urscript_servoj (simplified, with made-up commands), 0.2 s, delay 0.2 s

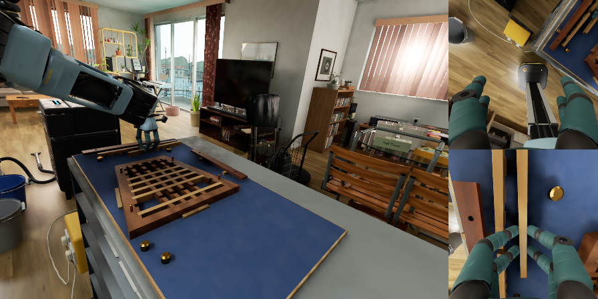R joints 64 22 -65 59 -118 89 -29, 586 -173 32, 0 0 -100, -48 -88 0, 8, tips 19 -12 131, 19 12 131, -19 12 131, -19 -12 131. L joints 119 47 -93 115 -65 98 -20, 385 145 308, 0 0 -100, 0 -100 0, 112, tips 19 66 131, 19 -66 131, -19 -66 131, -19 66 131. Torso joints 748. Base. Camera -172 -666 372, 91 21 -35, 25 -97 8
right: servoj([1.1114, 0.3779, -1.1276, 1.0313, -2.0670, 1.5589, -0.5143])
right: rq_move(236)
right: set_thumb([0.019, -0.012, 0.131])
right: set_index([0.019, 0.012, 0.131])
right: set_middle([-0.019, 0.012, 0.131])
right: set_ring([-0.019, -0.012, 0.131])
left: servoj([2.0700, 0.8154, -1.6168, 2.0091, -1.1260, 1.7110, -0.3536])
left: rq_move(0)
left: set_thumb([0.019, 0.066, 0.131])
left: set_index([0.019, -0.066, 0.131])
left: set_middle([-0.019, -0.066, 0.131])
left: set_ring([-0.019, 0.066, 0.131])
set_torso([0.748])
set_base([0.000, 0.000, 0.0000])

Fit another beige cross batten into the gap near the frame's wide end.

right: servoj([1.1196, 0.3813, -1.1248, 1.0408, -2.0630, 1.5715, -0.5099])
right: rq_move(255)
right: set_thumb([0.019, 0.005, 0.122])
right: set_index([0.019, -0.016, 0.115])
right: set_middle([-0.019, -0.015, 0.115])
right: set_ring([-0.019, 0.015, 0.116])
set_base([0.000, 0.000, 0.0004])
